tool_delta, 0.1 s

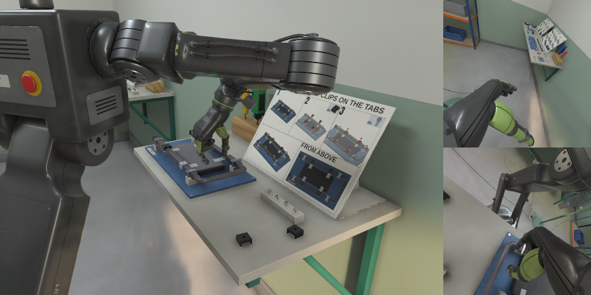R -19 359 824, 17 96 22, -89 24 -39, 24, tips 15 20 125, 16 74 125, 6 43 74, -10 41 66, -21 40 59. L -706 98 1175, 68 64 36, 63 -27 -73, 96, tips 15 12 123, 21 -106 124, 4 -106 125, -13 -107 122, -28 -104 102. Base. Camera 467, 0 37 93, 100 0 0

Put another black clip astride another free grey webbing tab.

R554501499499511501501t500500500i500500500m500500499r500500499l500500500 L500500500500500500500 B500500500
